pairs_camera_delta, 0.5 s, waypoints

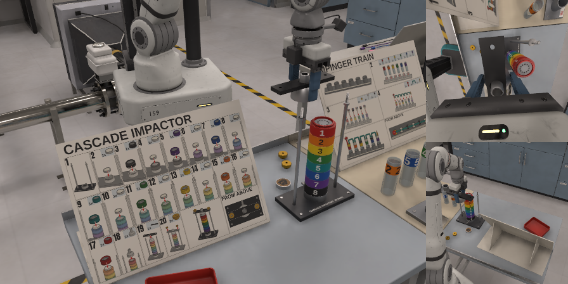R 214 -122 1005, 4 86 51, 50 42 -75, 57. Base. Camera 683, -3 -86 -51

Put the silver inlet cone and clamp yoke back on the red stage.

position x=+39 y=+34 z=-58 rotation rx=-0.3 ry=+0.1 rz=-0.1 grip=-10 | base forward=+0 left=+0 turn_left=+0.0
